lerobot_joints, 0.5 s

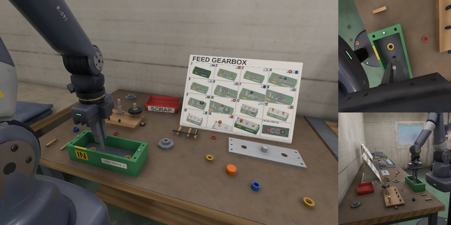R joints -7 18 125 0 36 96, 321 31 82, 1 0 -100, 100 1 1, 11. Torso joints 542. Base. Camera -19 -273 394, 85 24 -48, 28 -96 2
{"j1.pos": -6.7, "j2.pos": 17.9, "j3.pos": 125.3, "j4.pos": 0.1, "j5.pos": 36.4, "j6.pos": 96.1, "grip.pos": 10, "t1.pos": 541.6, "forward.pos": 0.0, "left.pos": 0.0, "turn_left.pos": 0.0}

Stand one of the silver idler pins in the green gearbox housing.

{"j1.pos": -6.6, "j2.pos": 22.0, "j3.pos": 126.2, "j4.pos": 0.1, "j5.pos": 31.4, "j6.pos": 96.0, "grip.pos": 0, "t1.pos": 541.6, "forward.pos": 0.3, "left.pos": 0.1, "turn_left.pos": 0.0}
